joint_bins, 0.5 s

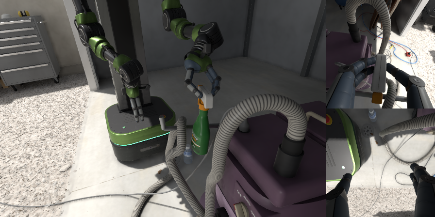R joints -20 9 67 14 -114 21, 409 -76 496, 0 0 -100, 100 0 0, 126, tips 0 -75 146, 12 74 147, -12 74 147. L joints -1 21 68 61 -61 46, 747 96 683, 74 -19 -64, -18 -98 9, 18, tips 0 17 143, 12 -18 146, -12 -18 146. Torso joints 457. Camera 1194 -189 929, -83 27 -48, 35 93 -9

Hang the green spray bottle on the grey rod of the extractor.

128 128 128 128 128 128 255 128 128 128 128 128 128 128 128 128 128 142 66 156 148 76 7 128 128 128 128 128 128 128 128 128 128
